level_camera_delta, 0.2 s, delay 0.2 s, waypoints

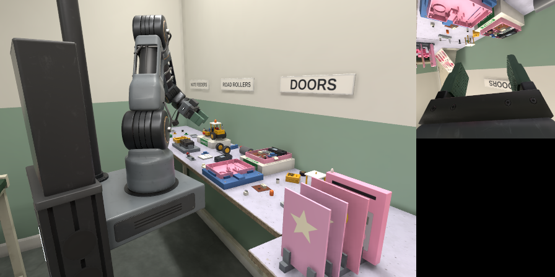R -30 164 1029, 75 63 -20, 24 2 97, 68. Base. Camera 385, -1 23 97, 100 2 0

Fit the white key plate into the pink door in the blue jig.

R497588577532547554500 B500500500
